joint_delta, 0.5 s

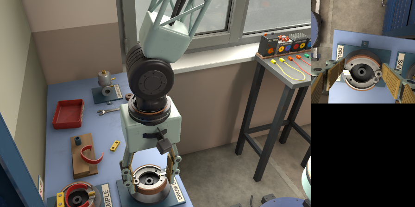R joints 8 38 119 -1 23 -96, 689 -100 92, 1 -1 -100, 100 -2 1, 94. Torso joints 155. Camera 805 324 694, -23 -75 -62, -95 30 -1

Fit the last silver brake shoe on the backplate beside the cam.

R500511501499488496490
